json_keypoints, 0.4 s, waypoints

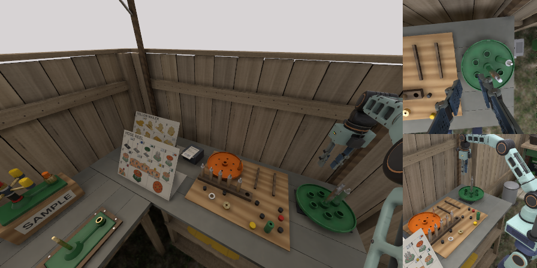R 663 19 285, 2 -1 -100, 38 -92 1, 36. Base. Camera -12 191 727, 64 52 -57, 63 -77 0
{"arm": {"points": [660.6, 19.7, 405.4, 652.0, 45.0, 285.0, 673.6, -7.2, 285.8]}, "base": [0.0, 0.0, 0.000]}

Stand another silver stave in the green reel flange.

{"arm": {"points": [584.0, 144.4, 365.0, 571.9, 169.7, 245.0, 598.7, 120.0, 245.1]}, "base": [0.2, 0.0, 0.000]}
